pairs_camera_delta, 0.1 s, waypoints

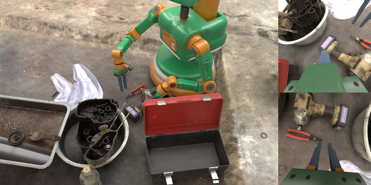R -94 -27 1762, 13 85 51, -65 46 -60, 23. L 27 75 1641, -66 57 50, 3 -64 77, 0. Camera 1459, -1 -62 -79

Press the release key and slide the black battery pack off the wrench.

R: position x=+12 y=+43 z=-16 rotation rx=-2.5 ry=+12.4 rz=+5.5 | L: position x=-4 y=+11 z=-15 rotation rx=-7.4 ry=+4.9 rz=-1.1
